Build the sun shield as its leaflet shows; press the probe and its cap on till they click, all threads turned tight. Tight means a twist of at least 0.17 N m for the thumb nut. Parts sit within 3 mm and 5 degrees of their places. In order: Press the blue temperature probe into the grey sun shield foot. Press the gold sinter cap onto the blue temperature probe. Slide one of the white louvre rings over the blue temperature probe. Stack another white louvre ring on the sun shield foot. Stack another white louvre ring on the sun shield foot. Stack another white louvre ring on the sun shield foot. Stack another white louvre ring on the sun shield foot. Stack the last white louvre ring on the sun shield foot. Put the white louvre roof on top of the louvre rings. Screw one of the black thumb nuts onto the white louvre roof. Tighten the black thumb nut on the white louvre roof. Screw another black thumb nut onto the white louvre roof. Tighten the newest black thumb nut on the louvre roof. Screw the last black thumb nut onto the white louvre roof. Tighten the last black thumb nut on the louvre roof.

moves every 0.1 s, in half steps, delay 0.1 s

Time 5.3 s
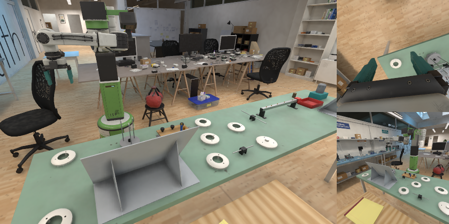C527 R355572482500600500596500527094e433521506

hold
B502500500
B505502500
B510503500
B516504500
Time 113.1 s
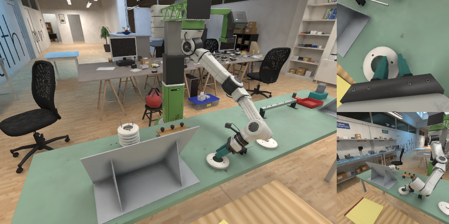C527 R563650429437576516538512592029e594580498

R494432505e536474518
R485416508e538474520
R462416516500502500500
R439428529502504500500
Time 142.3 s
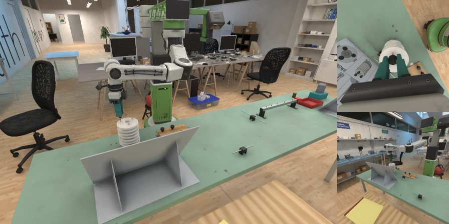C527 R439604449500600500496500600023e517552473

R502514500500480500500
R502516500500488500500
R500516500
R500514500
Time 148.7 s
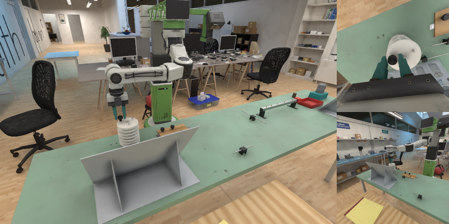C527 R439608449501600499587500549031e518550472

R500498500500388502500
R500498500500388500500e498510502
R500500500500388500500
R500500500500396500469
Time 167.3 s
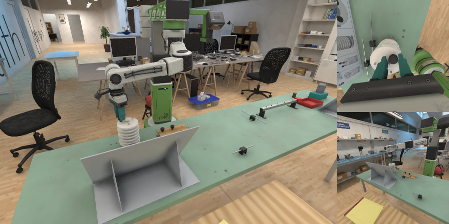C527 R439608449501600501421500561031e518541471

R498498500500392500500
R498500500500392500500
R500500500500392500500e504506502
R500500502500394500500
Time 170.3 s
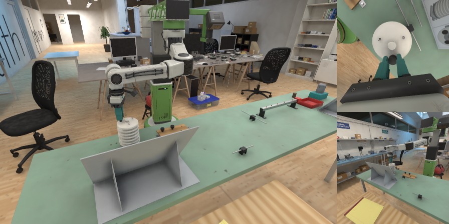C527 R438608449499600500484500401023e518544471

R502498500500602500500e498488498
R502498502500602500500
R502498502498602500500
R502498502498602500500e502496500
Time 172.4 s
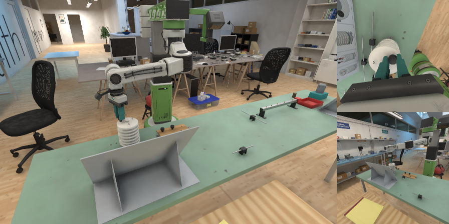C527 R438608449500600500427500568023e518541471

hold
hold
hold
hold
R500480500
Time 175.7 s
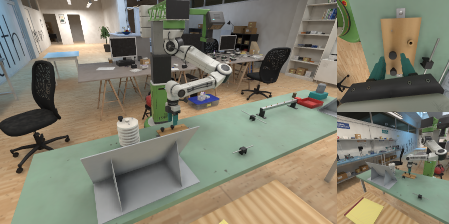C527 R507641492500600500556500417042e584568520

R500528500
R500534500
R498530500
R500518500
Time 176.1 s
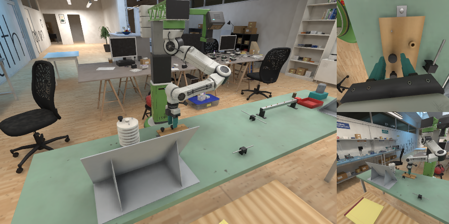C527 R507647492500600500556500417042e582571521

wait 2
R500498500500500500460
R500498500500500500460
R498500500500500500460
hold
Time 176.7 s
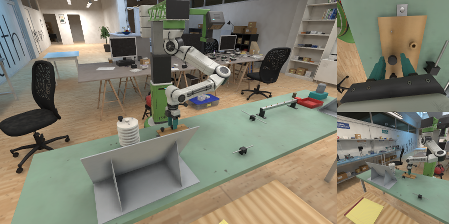C527 R507648492500600500556500417042e582571521

R500500500500500500463
hold
hold
hold
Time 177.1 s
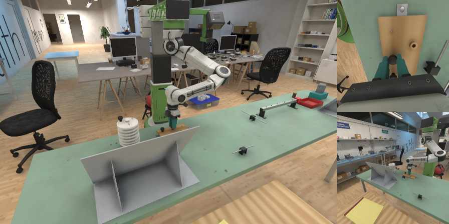C527 R507648492500600500556500417023e582571521

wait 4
R500478500
R498456498500498500500
R487436489500482500500
R473424477500462500500
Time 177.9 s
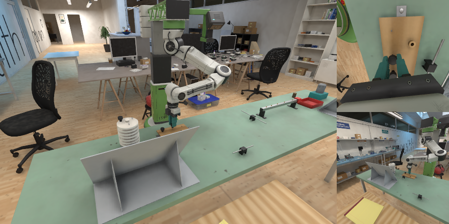C527 R507642491500600500558500418023e583569519

R457426463500440500500
R446436450500424500500e449518443
R441442444500416500500e440518436
R440442447500414500500e442496430
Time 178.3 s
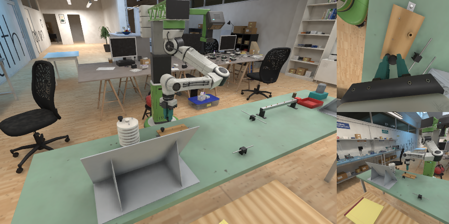C527 R497626482500600500589500454023e573572508

R440442447500416500500e447466422
R441442444500416500500e447448422
R441442444500414500500e446450430
R440440447498414500500e445448438
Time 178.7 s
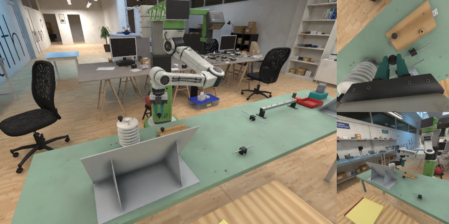C527 R484614470501600500599499516023e561563492

R440442447498416500500e441454444
R442442446500416500500e442444448
R441446444500414502500e440448454
R439450443498414500500e435462461
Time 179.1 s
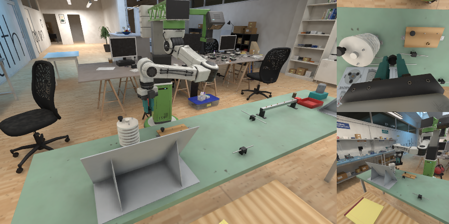C527 R471601459501600501569499572023e547551480

R435468441498416500500e426482466
R430486437498418500500e422490471
R437506443498426500500e427500478
R448522454498440500500e440508487
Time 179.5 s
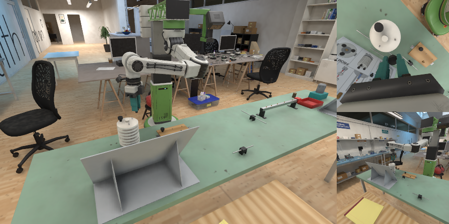C527 R456595446500600501514499599023e531549474

R471534471498464500500e465516496
R489536489500486500500e488518501
R500524498500496500500
hold
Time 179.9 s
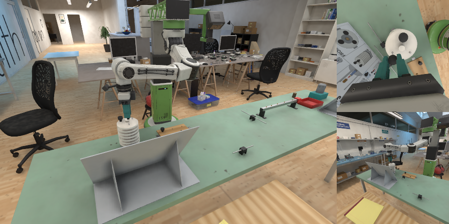C527 R451602441500600501491499600023e526552474

hold
hold
R500502500
R500504500500492500500
R500510500500480500500
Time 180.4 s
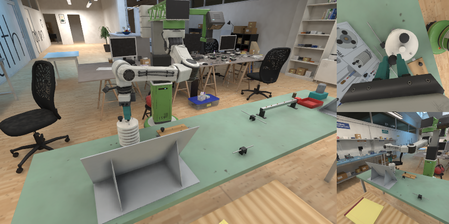C527 R451603441500600501490499599023e526552474

R502514500500474500500
R502516500500476500500
R500518500500484500500
R500518502
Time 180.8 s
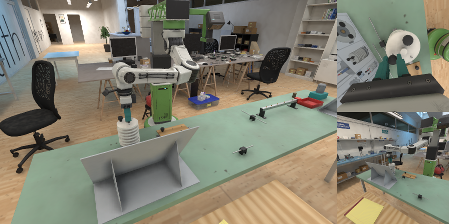C527 R451606441500600501473499596023e526555474

R500512502
R500506500
hold
hold
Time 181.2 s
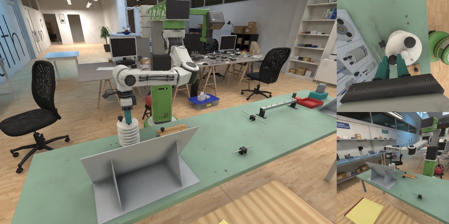C527 R451608441500600501472499596023e526556475

R502504500500546500500e502490498
R502504500500592500500
R502504500500610500500
R502504500500612500500e506484497
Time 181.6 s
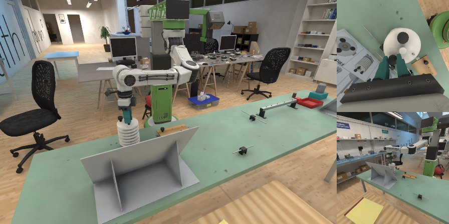C527 R451608441500600501525499597023e526554474

R502504500498612500500
R502504500498612500500
R502504500500612500500e502488498
R502502500500612500500
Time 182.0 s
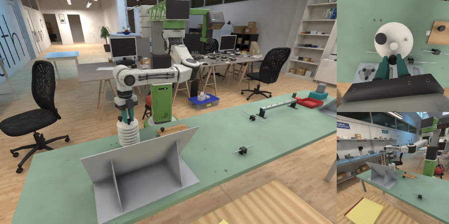C527 R451608441500600500588500547023e526550474

R502502500498614500500e504486498
R502502500498614500500
R502502500500612500500
R502502500500612500500e502486498
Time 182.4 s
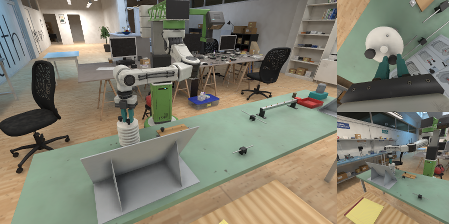C527 R451608441500600500594500466023e527548473

R500502500500612500500
R502502500500612500500
R502502500500614500500e502494500
R502502500500614500500
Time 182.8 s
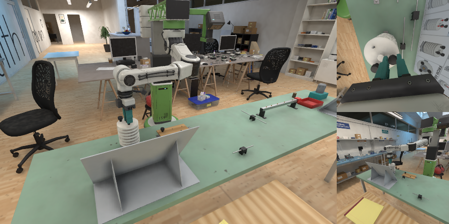C527 R451608441500600500538500407023e527546473

R500502500500612500500e500488498
R500502500500612500500
R500502500500612500500
R502502500500612500500e502494500
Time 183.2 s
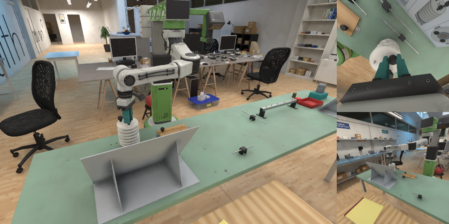C527 R451608441500600500457500410023e527545473

R502502500500614500500
R502502500500614500500e502492500
R500502500500612502500
R500502500500612502500
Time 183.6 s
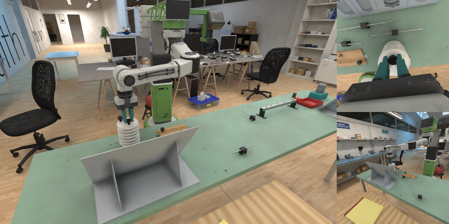C527 R451608441500600501404500471023e527543472

R500502500500612500500e500496500
R502502500500612500500
R502502500500612502500e502494500
R502502500500606502510
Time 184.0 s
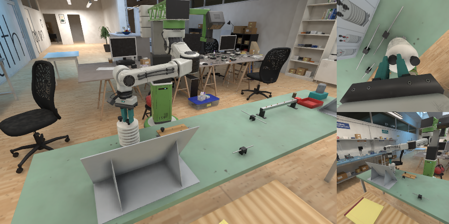C527 R451608441500600501414500552023e526542472

R502502500500566500508
R502502500500524500500
hold
hold
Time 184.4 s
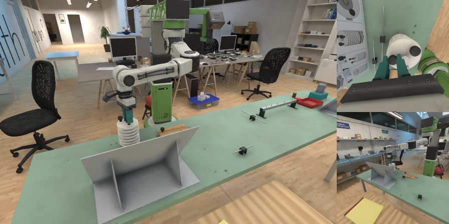C527 R451608441500600501433500574032e527542472

hold
R498498502500492500500
R498498502500454500500e502494500
R500498500500412500500
